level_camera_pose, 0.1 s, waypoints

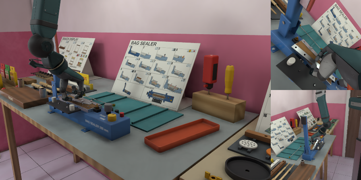R -228 266 827, 1 100 -4, 65 3 76, 4, tips 18 32 107, 19 59 108, 7 44 65. Base. Camera 1138, 0 26 96, 100 1 0
R443567457501600496565503576004t500500500i500500500m500500500 B500500500

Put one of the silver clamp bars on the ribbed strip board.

R443565457502600495565502576000t500503498i501496498m500500499
